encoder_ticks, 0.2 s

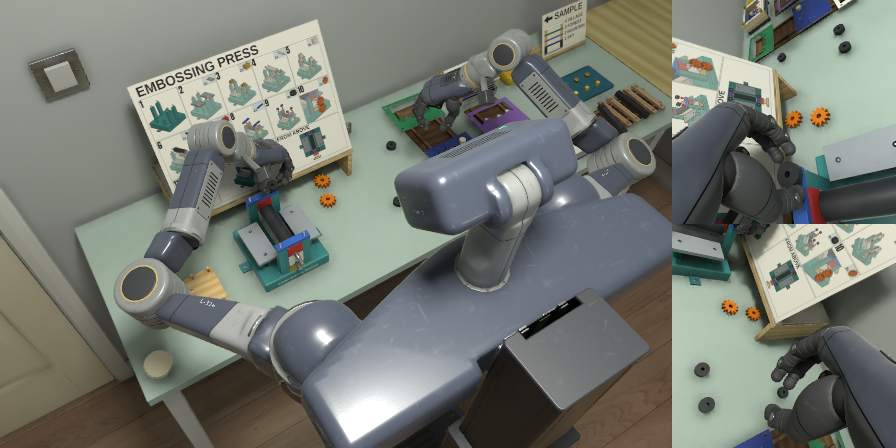R joints 72 78 -65 92 96 -82 -28, 482 -312 202, 0 0 -100, 70 71 0, 22, tips 15 28 124, 24 65 125, 6 66 125, -10 40 66, -22 40 59. L joints 28 82 -78 70 100 -68 -37, 561 47 144, 0 0 -100, -26 97 0, 31, tips 15 -24 124, 24 -69 125, 6 -69 125, -10 -41 64, -22 -40 58. Torso joints 529. Base. Camera -208 359 1124, 50 -31 -81, -52 -85 0
2864,2941,1304,3096,3141,1118,1734,22,15,28,124,24,65,125,6,66,125,-10,40,66,-22,40,59,2369,2984,1158,2848,3189,1271,1622,31,15,-24,124,24,-69,125,6,-69,125,-10,-41,64,-22,-40,58,529,0,0,2048

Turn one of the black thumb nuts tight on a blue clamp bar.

2863,2940,1304,3094,3140,1118,1733,23,14,28,124,24,65,125,6,66,125,-10,40,66,-22,40,59,2337,2985,1167,2796,3191,1268,1601,19,15,-25,124,24,-69,125,6,-69,125,-10,-41,65,-21,-40,59,529,0,0,2048
